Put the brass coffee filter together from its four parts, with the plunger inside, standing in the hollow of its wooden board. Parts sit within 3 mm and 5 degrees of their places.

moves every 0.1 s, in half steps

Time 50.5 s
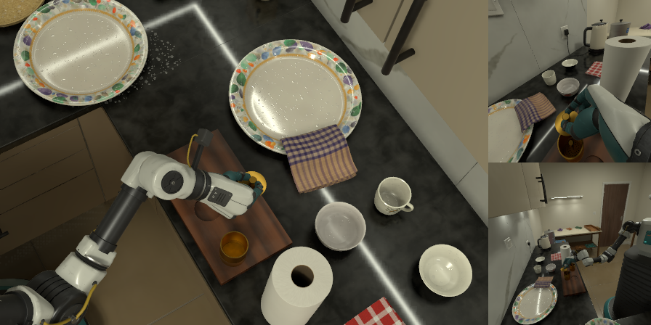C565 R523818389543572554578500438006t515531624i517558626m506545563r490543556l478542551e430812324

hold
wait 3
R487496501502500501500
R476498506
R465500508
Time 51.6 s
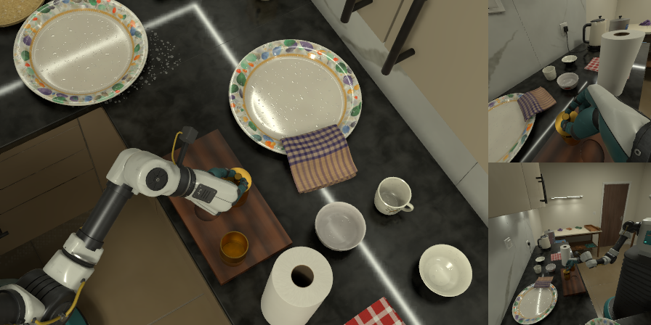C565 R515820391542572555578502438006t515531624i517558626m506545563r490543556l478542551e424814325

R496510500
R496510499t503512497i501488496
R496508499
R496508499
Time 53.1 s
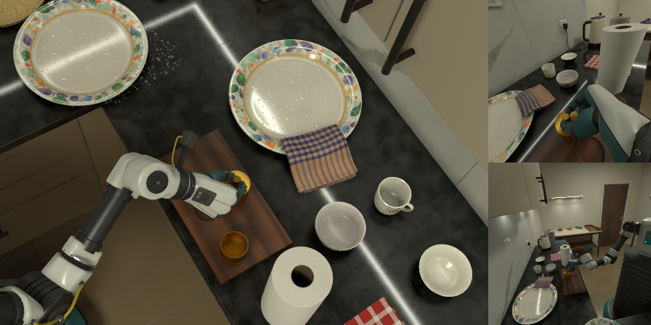C565 R515823391542572555578502438006t516530624i516558626m506545563r490543556l478542551e423815324

R495490496t501498500i500502500
R494478493t501496500i500504500
R492464488t500492499i499512499m500500502r500499502l500499501
R486452480501500498500t499480499i499523499m500499505r500498504l500498503
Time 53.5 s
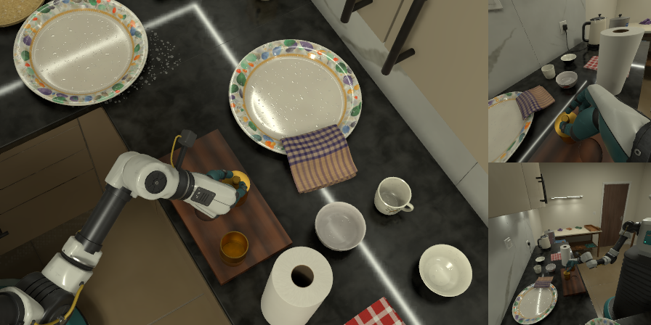C565 R514820390542572556578502438013t517526624i516562626m506545563r490543556l478542551e424815324

R482450461t499486500i499519500m500497506r500497505l501498506
R482454435501500496500t499492500i500511500m500500506r500499506l500499503
R486464413504498495500m500500506l501498503
R486476401504498495500m500501505r500500504l501499503
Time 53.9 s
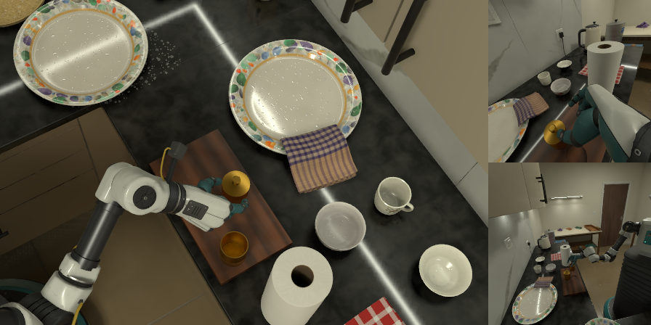C565 R511811378544570557578501438035t515513624i515581625m506544570r490541563l478540556e426817311

R488488401504498495500r500500502l501499503
R488498408m500500502r500500502
R489506421503500497500l500500501
R492508437501500496500r500500501l500500501
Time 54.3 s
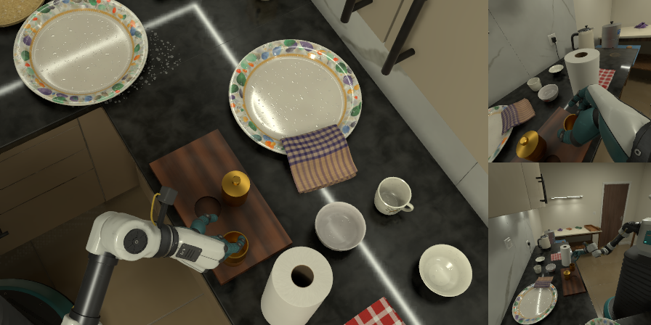C565 R509811359545567559579501439034t515513624i515581625m506544574r490541565l479539559e432813282

R494508453
R497506469
R498506482500500500500
hold
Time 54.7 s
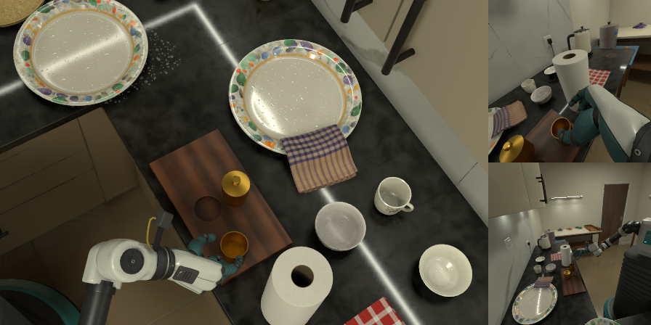C565 R508813351546566559579500439034t515513624i515581625m506544574r490541566l479539559e436804267

hold
hold
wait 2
R499498504
hold
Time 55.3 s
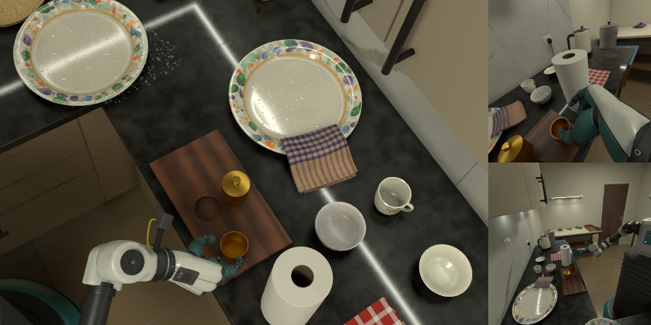C565 R509813351546566559579500439034t515513624i515581625m506544574r490541566l479539559e436804267

R499498504
R499498504
hold
hold
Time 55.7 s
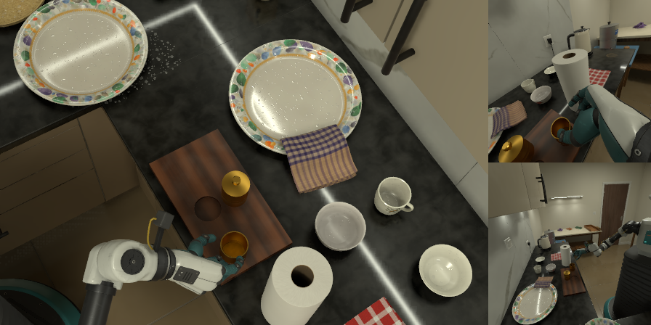C565 R509813351546566559579500439034t515513624i515581625m506544574r490541566l479539559e436805268

Rt500498500i501503500m500500503
Rt500491501i503511501m499503520
Rt500482501i505518501m498523542
Rt500478499i506518499m499547545
Rt500483498i506513498m501559531
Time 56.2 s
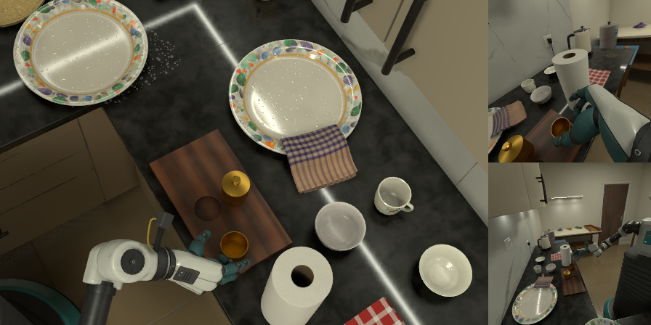C565 R509813351546566559579500439069t515496625i520599626m504562615r490541566l479539559e436805268

Ri504507498m502537511
Rm501522501
hold
hold
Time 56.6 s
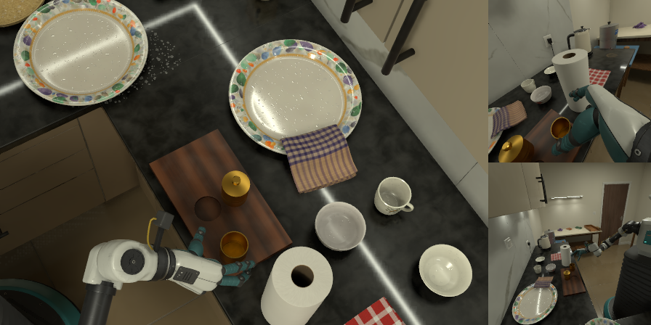C565 R509813351546566559579500439096t515488623i524605624m506605626r490541566l479539559e436805268

Rm500502500
R499498502t500508501i500496501m500495500
R502506505t500516501i500488501m500488500
R503514510t500515501i500487501
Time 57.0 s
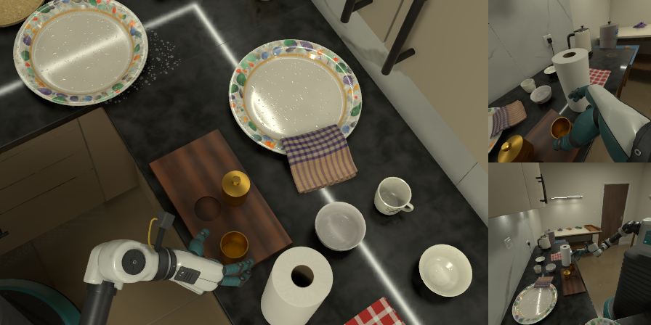C565 R509814352545566559579500439084t515499624i523597626m506598625r490541566l479539559e436805268

R504522512t500506500i500489500m500488500
R506524513500498500500t500503500i500497500m500495500
R506524513i500501500m501500500
R506526513i500499500m500498500
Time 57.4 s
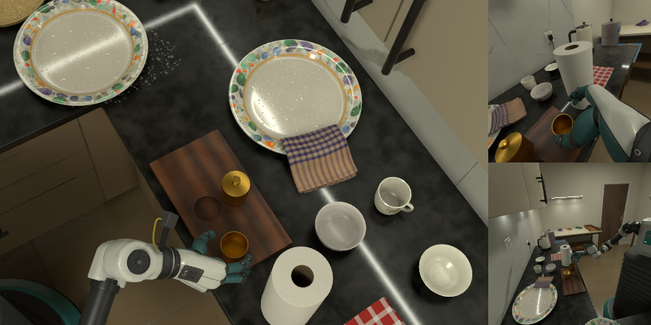C565 R511820354545566560580500440073t515504624i524592626m506592625r490541566l479539559e432809272

R506526513m500498500
R506526513
R506528513
R507530511
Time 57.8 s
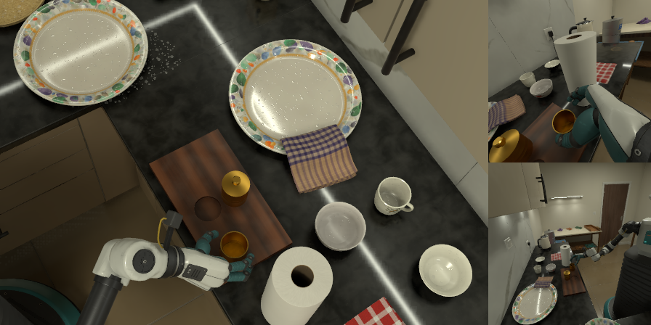C565 R512826356545566560580500440071t515504624i523590626m506590625r490541566l479539559e429813277

R506532513
R506530513
R505526510
R504518508
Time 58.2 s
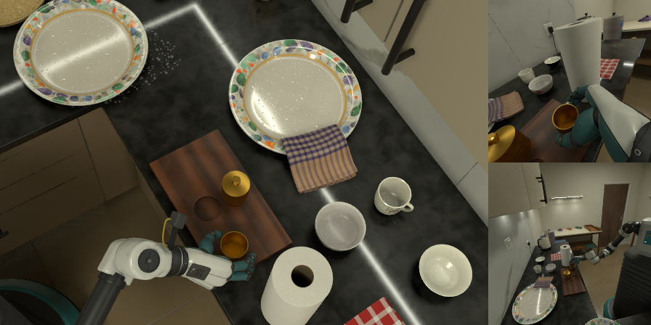C565 R514833358545566560580500440071t515504624i523590626m506590625r490541566l479539559e426816281

R500510504
hold
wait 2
R499496502
Rt500505500i500496500m500495500
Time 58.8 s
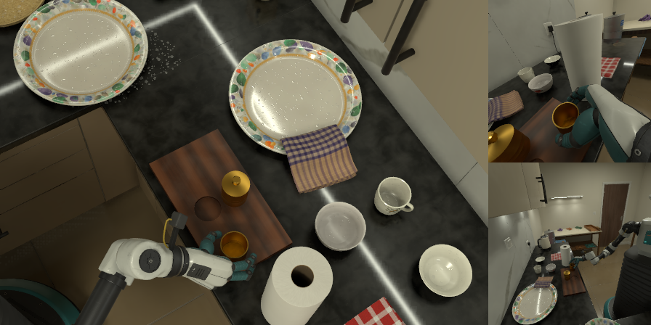C565 R514834359545566560580500440071t515504624i523590626m506590625r490541566l479539559e425816282

Rt500506500
Rm500495500
Rt500505500i500496500m500495500
Rt500505500i500496500m500495500
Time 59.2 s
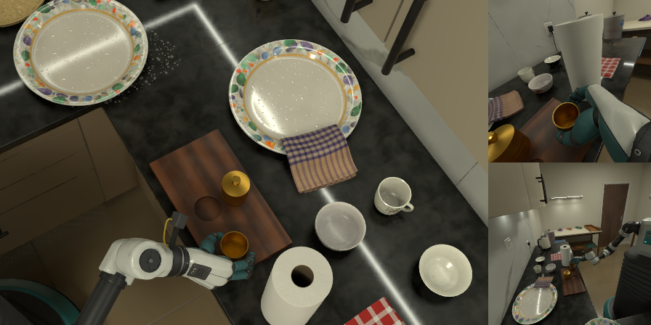C565 R514834359545566560580500440059t515510624i523585626m506583625r490541566l479539559e425816282

Ri500496500m500495500
Rt500499500i500496500m500495500
Ri500495500m501500500
Ri500495500
Ri500495500m500501500
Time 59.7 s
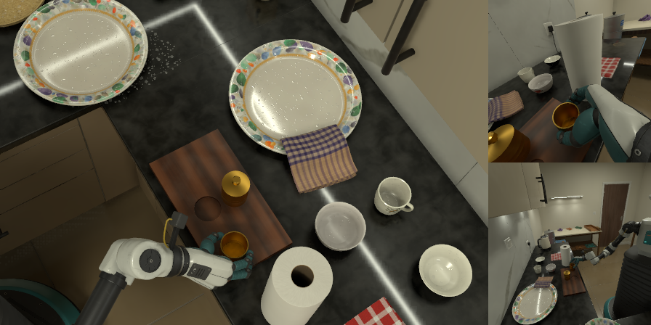C565 R514834359545566560580500440056t515509624i523579626m507581626r490541566l479539559e425816282

Rt500505500i500499499m500497499
Rt500511500i500497500m499494499r500500498l500501498
Rt501516499i500495499m500492498r500500497l501500497
Rt501516499i499493500
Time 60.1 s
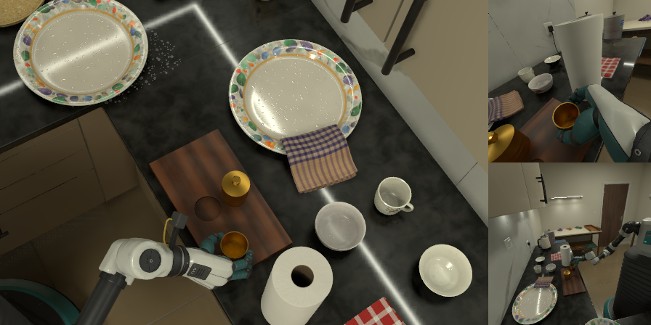C565 R514834359545566560580500440052t515512625i524579625m506580625r490541564l479539557e425816282

R497496501i499492499m500492498r500500497l501501497
R497484501t500515498r500500497l501501498
R496470505l500500498
R486464527500496500500m500492499r500500497l500500498
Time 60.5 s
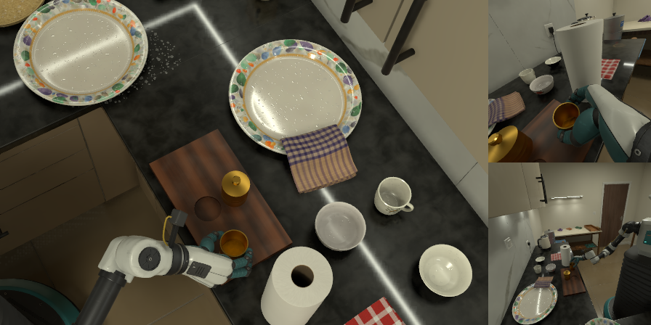C565 R514830359545566560580500440052t515512624i523578625m506579625r490540561l479540555e426816282

R471468553500494500500
R458484578500490500500
R452498589500488500500t502515498r500501497l500501498
R455506581500490500500
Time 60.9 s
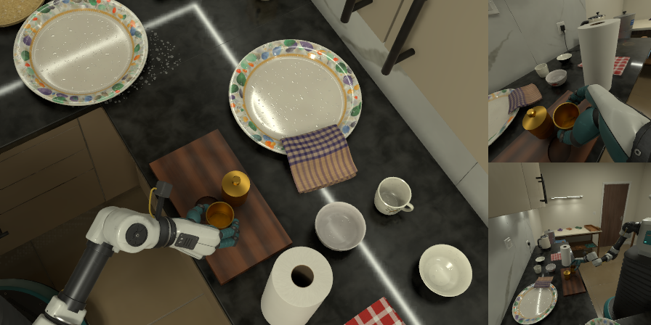C565 R505828375540567563584501446052t515512624i523578625m506579625r490541558l479540552e419821297

R463506565500492500500
R474504546500494500500
R482500530r499501499l500501499
R490498515501498498500
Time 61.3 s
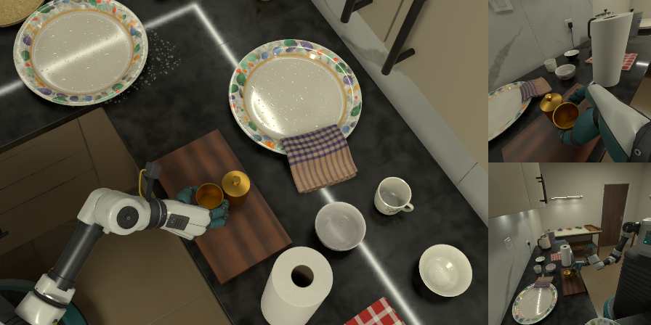C565 R501830384538567564586500448052t515512624i523578625m506579625r490542556l478541551e412823307

R493498506
hold
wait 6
R497496497
hold
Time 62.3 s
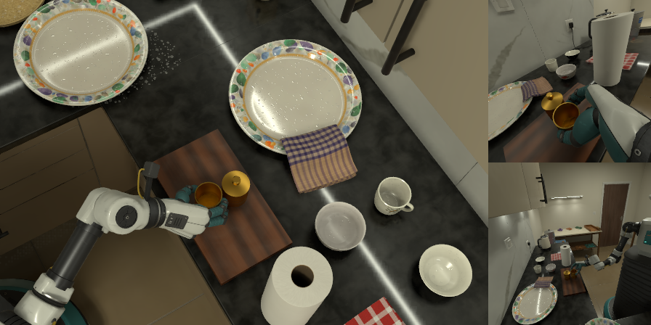C565 R500830384538566564586500449052t515512624i523578625m506579625r490542556l478542551e411823307

hold
hold
R500502500499500502500
R499508502497500503500
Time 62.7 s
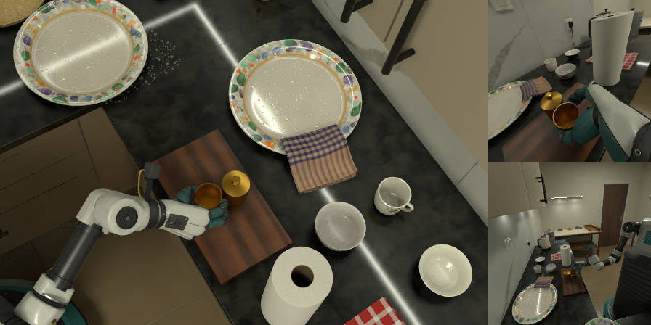C565 R501831384538567564586501449052t515512624i523578625m506579625r490542556l478542551e411823307

R499512502497500503500
R497512501
R498512499
R496512499
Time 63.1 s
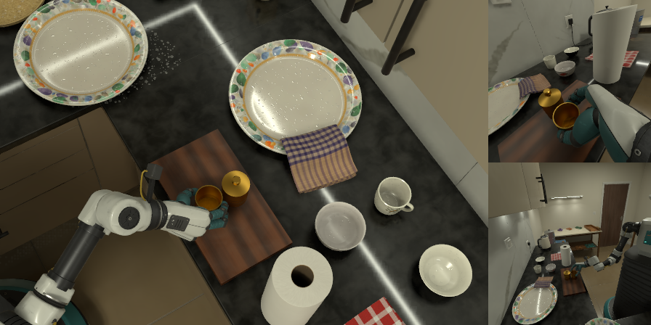C565 R501834384537568563586501449052t515512624i523578625m506579625r490542556l478542551e411823307

R498512499
R497510501
R497504501
hold
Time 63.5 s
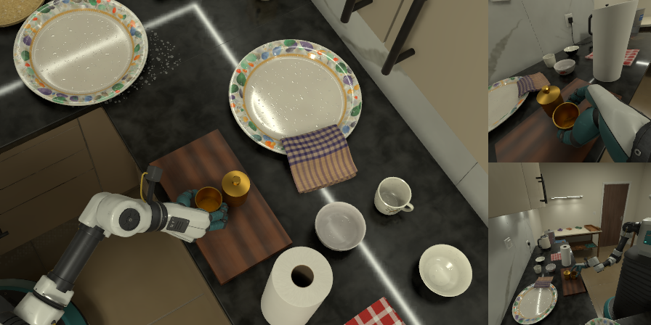C565 R501836384537568563586501449052t515512624i523578625m507579625r490542556l478542551e411823307

hold
Rt501508500i500496500m500496500
R496496499t501500500i499500500m500499500
R497494497t500498500i500502500m500502500
R497490497t500496500i500504500m500504500
R495482496t500491500i500511500m500511500r500499502l500499501
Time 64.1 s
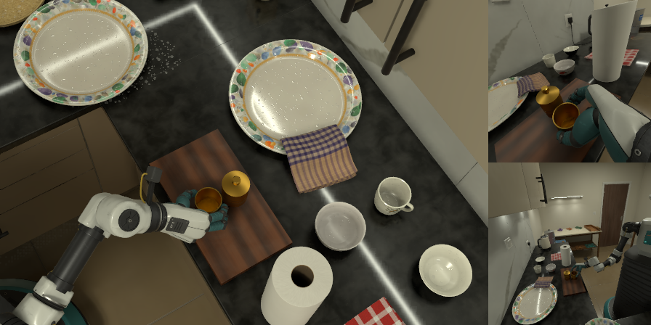C565 R500836384537568563586501449057t515509624i523580626m507581626r490542556l478542551e411823307

R492472493t500491500i500510500m500509500r501497503l501497503
R492464488t500496500i500507500r500499506l500499504
R492456486r500499504l500499503
R498448489497498501500t500502500r500500503l500500506
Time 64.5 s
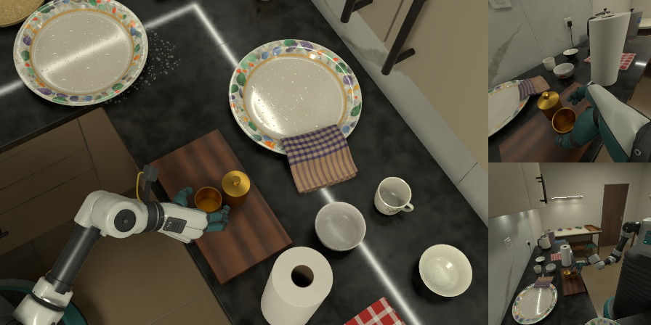C565 R499829382537568563586501449073t515502624i523590626m507590626r490540561l478540554e411823305

R508444495492494504500r500500502
R531450509487490506500i500499500r500500502
R552458522485488507500r500500502
R554470527485488507500r500500502
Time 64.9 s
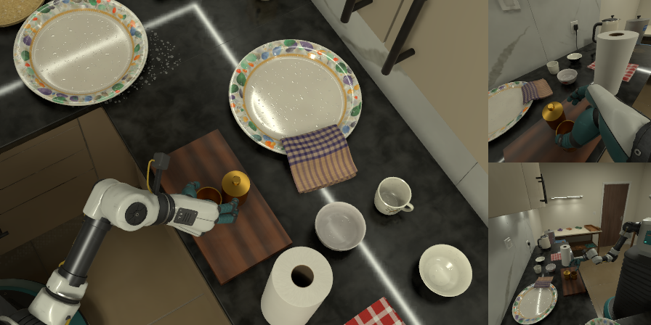C565 R505820382531574560589500454072t515503624i523590626m507590626r490540564l478540559e422819309

R547478524487490506500r500500502
R530488518492494504500r500500502
R519492511496496500500
R507496505
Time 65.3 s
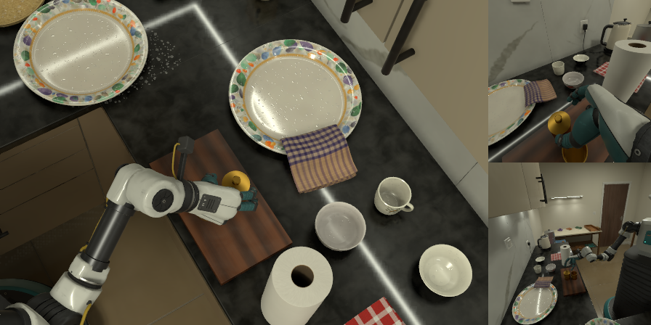C565 R513818386525579556591500459071t515503624i523589626m507590626r490540566l478540559e429815315

R499496502500500500500
hold
hold
R498496499
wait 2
R499506504
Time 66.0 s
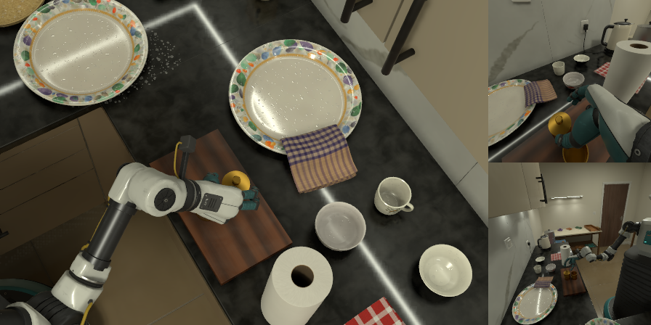C565 R513818387525579556591501459071t515503624i523589626m507590626r490540566l478540559e430815315

R499518508
R500528511
R502532511
R503532510
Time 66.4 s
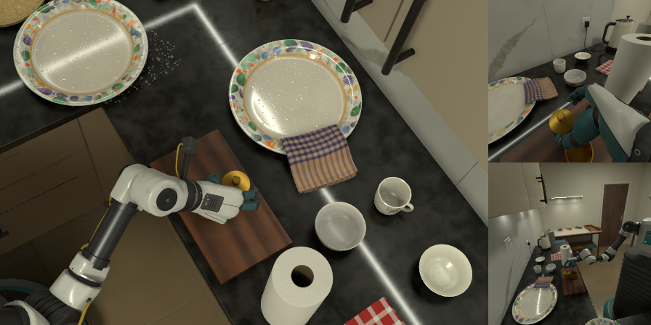C565 R514823389525579556591500459071t515503624i523589626m507590626r490540566l478540559e428815316

R503530510
R503530510
R501528509
R500522506
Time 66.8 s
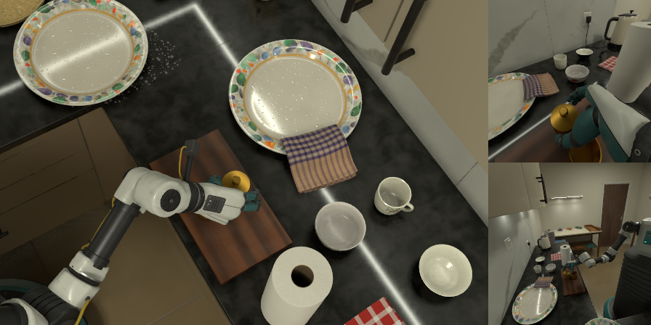C565 R515830391525579556591501459071t515503624i523589626m507590626r490540566l478540559e426815317

R500516506
hold
R497498501
hold
R496498499498500499500
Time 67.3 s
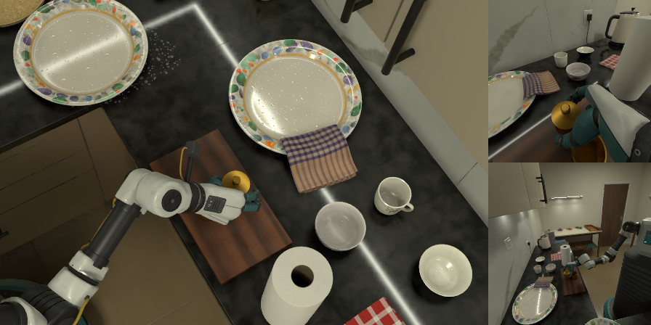C565 R515833391525579556591500459071t515503624i523589626m507590626r490540566l478540559e426816318

hold
hold
R498496499t500505500i500497500m500495500
hold
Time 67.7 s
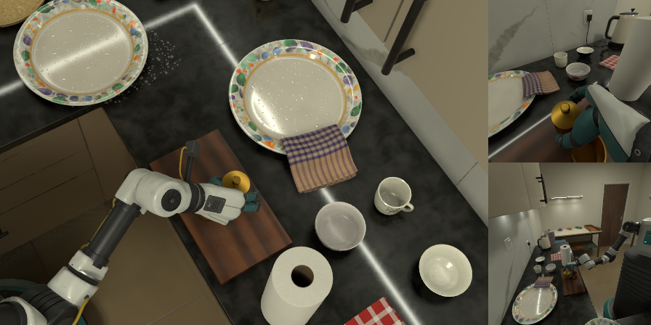C565 R515833391525579556591500459068t515505624i523588626m507588626r490540566l478540559e426816318

Rt500505500i500497500m500495500
Rt500505500i500496500m500495500
Rt500505500m500495500
Rt499500500i500496500m500495500
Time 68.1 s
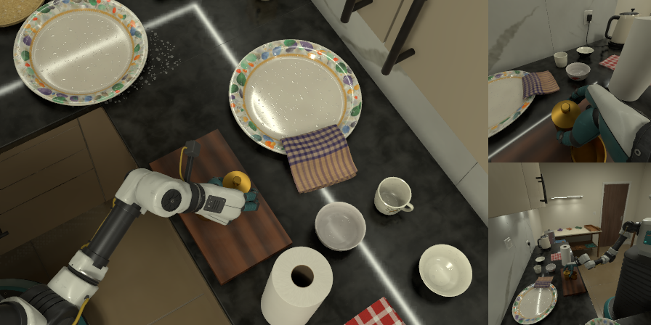C565 R515833391525579556591500459058t515510624i523584626m507582626r490540566l478540559e426816318

Ri500496500m500494500
Rt500498500i500496500m500494500
Ri500496500m500500499
Ri500495500
Ri500495500
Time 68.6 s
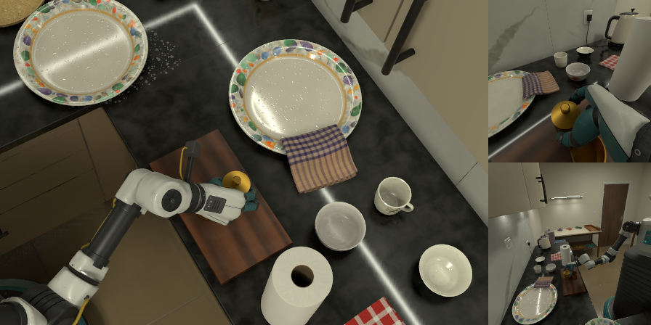C565 R515833391525579556591500459056t515508624i523578626m507580625r490540566l478540559e426816318

Rt500501500i500499500m499500500
Rt500507500i500498499m500497500r500500499
Rt501513499i500495499m500494499r500500497l501500498
R497494501t501516499i500493499m500493499
R498484499i499492499r500500497l501501497
